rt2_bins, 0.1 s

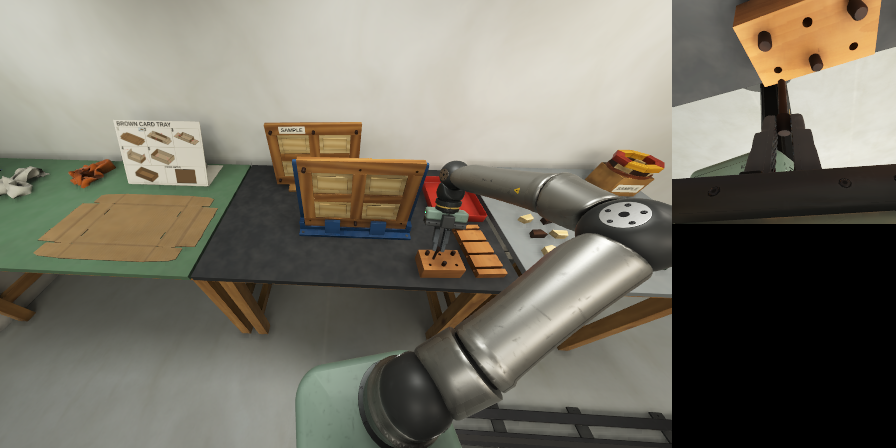R 382 -247 143, -44 12 -89, -37 -93 6, 13. Base. Head -9 47. Camera 11 137 705, 67 -11 -73, -16 -99 0

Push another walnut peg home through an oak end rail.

0 130 129 130 114 125 127 255 128 128 128 128 128
